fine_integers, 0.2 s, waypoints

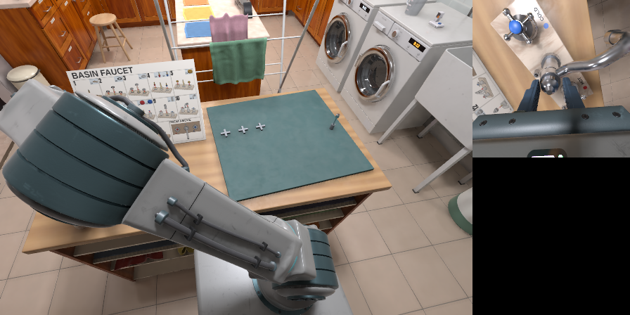R 397 430 166, 1 0 -100, -97 26 -1, 37. Base. Camera -5 137 680, 58 -11 -80, -19 -98 0
39680,43048,16606,-19131,24855,-133,3660,0,0,0

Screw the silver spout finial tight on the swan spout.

39786,43004,16644,-27206,15598,-78,3660,10,11,-9
